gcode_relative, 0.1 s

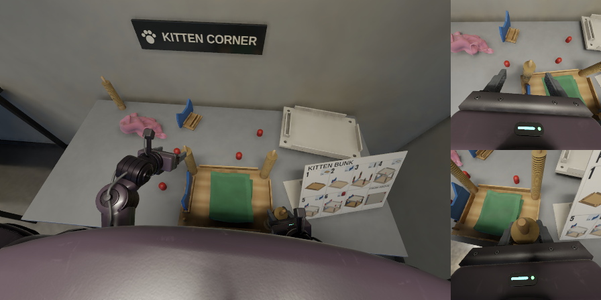R 288 -159 219, 68 19 -71, 26 -96 0, 43. L 440 232 308, 70 -10 -71, -14 -99 0, 82. Base. Camera 120 5 877, 52 5 -85, 10 -100 0

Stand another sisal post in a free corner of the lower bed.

T1 G91 G1 X0.5 Y-0.1 Z-0.1 A0.0 B0.0 C0.0 S33.6
